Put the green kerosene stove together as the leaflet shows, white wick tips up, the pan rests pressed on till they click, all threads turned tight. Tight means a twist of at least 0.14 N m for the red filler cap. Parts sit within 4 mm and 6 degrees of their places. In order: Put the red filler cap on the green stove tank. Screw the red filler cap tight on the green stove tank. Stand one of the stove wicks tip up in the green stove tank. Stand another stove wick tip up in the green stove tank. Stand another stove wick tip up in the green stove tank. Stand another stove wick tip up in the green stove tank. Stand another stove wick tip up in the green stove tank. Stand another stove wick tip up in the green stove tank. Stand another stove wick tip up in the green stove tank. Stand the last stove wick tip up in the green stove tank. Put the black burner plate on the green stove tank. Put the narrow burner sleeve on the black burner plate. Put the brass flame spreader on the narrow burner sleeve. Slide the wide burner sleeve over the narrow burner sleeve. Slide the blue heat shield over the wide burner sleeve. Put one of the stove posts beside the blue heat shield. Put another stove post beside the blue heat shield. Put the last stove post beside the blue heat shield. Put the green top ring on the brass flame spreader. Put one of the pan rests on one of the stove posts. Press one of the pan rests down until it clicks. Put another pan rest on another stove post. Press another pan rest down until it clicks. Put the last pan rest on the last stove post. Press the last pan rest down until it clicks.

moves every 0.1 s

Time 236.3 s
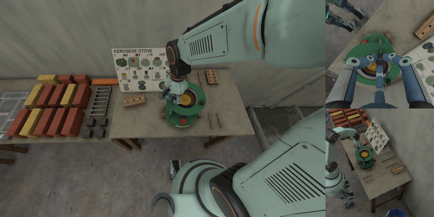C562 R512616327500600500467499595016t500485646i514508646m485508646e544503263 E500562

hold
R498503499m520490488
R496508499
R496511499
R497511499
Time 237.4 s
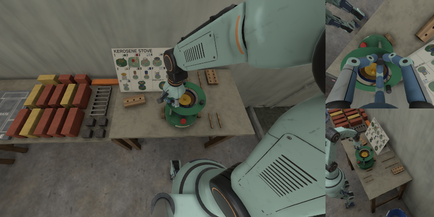C562 R510623327500600500467500595016t500486646i514508646m485509646e542505266 E500562

R500502500
R500505500t500511494i485492491m515492491
R500505500t500504498i495497497m505497497
Rt500499500i501500500m499500500
Rt500497500i503501500m497502500
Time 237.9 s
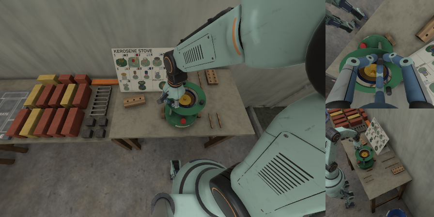C562 R510624327500600500467500595018t500485646i515509646m484509646e541505267 E500562

Rt500495500i504502500m496502500
R500496500t500491500i507504500m493504500
R500491501t500504500i496498500m503498500
R500489501t500504500i496498500m504498500
R500489501m504498500
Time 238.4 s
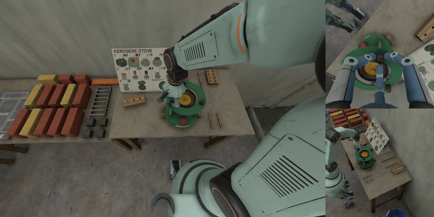C562 R510621327500600500467500595022t500483647i516510647m482510647e542504266 E500562

Rt500505500i495497500m504498500
R500498500m504498500
Rt500505500i496497500m504498500
Rt500505500i495497500m504497500
Rt500505500i495497500m504497500
